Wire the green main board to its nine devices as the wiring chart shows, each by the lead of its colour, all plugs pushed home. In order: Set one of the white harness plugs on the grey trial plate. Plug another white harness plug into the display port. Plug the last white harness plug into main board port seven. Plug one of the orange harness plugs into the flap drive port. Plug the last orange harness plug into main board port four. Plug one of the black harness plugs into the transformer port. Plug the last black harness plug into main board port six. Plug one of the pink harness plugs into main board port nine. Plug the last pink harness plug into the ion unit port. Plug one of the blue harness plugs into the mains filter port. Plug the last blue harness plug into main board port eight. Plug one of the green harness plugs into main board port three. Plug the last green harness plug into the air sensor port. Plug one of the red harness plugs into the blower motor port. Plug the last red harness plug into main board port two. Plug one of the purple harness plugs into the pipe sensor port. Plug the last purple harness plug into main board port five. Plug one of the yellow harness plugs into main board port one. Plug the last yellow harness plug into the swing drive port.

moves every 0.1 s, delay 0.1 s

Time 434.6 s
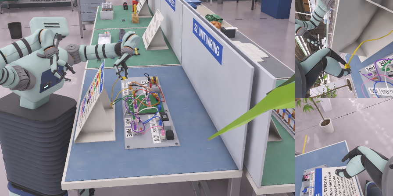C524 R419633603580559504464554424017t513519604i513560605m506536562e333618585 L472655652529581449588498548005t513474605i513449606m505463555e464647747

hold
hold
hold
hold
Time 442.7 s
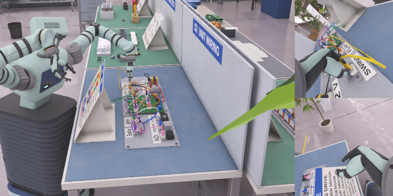C524 R420633604580560504464554424017t513519604i513560605m506536562e334618585 L473703767500600499491501600005t512473604i513450606m506463555e414635825

Lt502487496i502513495
L499501501t502480493i503520492
L499503501t504470486i505529484
L499504501500502500500t505465482i506534479
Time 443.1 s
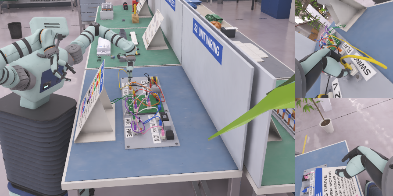C524 R420633604580560504464554424017t513519604i513560605m506536562e334618585 L473703767500600499491501600004t513473604i514450606m506462554e414635825

L498505502500506500500
L498506502500506500500
L498506501501499500500
L499506500501492500500
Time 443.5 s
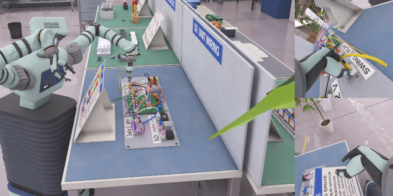C524 R419633603580559504464554424017t513519604i513560605m506536562e334618585 L473704767501600499497501600003t512472604i513451606m506463553e415635824

L500505500500490501500
L500505500500493501500
L501504501500501500500
L501504502500507500500
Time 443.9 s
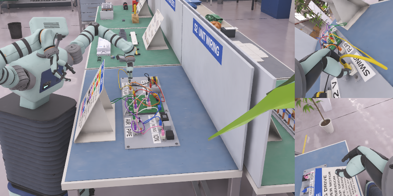C524 R419633604580560504464554424017t513519604i513560605m506536562e334618585 L473704767500600500485500599003t512473604i514451605m506463553e413635825

L499504502500507500500
L498504501500504500500
L498505501500500500500
L498505501500498500500
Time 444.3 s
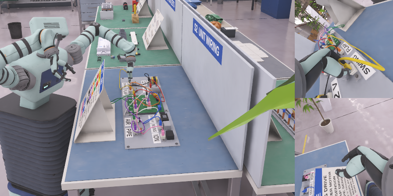C524 R419633603580559504464554424017t513519604i513560605m506536562e334618585 L473704767500600499493501600003t512473604i513451606m506463553e415635825

hold
L499505501
hold
hold
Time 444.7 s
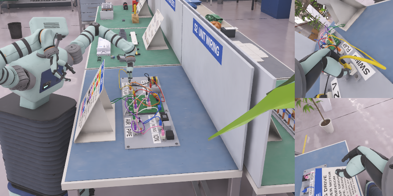C524 R419633603580559504464554424017t513519604i513560605m506536562e334618585 L473705767501600499491501600003t512473604i513451606m506463553e414635825

hold
hold
hold
L499503501
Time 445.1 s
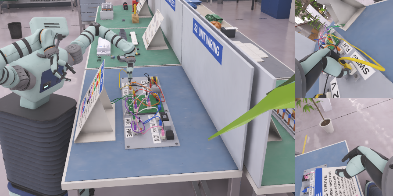C524 R419633603580560504464554424017t513519604i513560605m506536562e334618585 L473705767501600499491501600003t512473604i514451606m506463553e414635825

L499504501
L498505501
L498506500
hold
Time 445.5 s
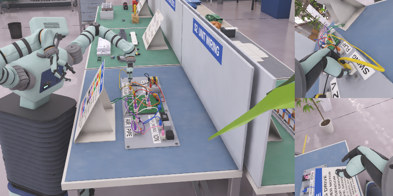C524 R419633603580559504464554424017t513519604i513560605m506536562e334618585 L473706767501600499491501600003t512472604i514451606m506463553e415635825

L499505500
L500506500
hold
hold
L499506501
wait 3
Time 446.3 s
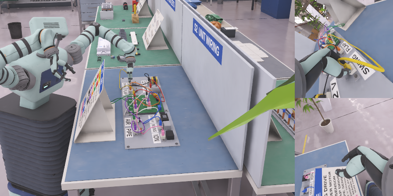C524 R419633603580559504464554424017t513519604i513560605m506536562e334618585 L473706767501600499491501600003t512473604i514451605m506463553e415635824

L499500501t504474489i505525487
Lt501492498i501508498
Lt500501500i500499500
L499498500t500501500i500499500
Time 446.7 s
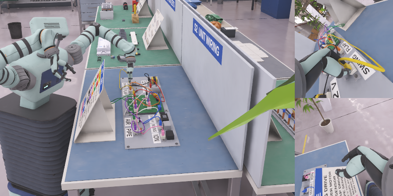C524 R420633603580560504464554424017t513519604i513560605m506536562e334618585 L473705767500600499491501600004t512473604i513450606m506463553e415635825

L500487500t500502500i500499500
L502473500t500502500i500499500
L503458499501498497500t500505499i500494499m500500502
L503449498502497494500t501506500i500492499
